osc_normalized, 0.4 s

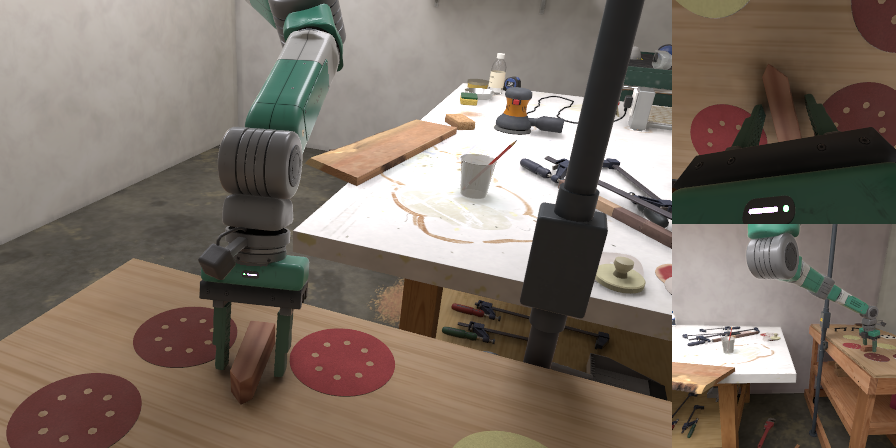R 387 -587 914, 7 -24 -97, -96 -28 0, 56. Base. Camera 661 -1031 1325, -34 84 -42, 92 39 5

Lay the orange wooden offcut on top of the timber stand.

[-0.002, 0.001, 0.185, 0.000, 0.000, 0.000, -0.02, 0.000, 0.000, 0.000]
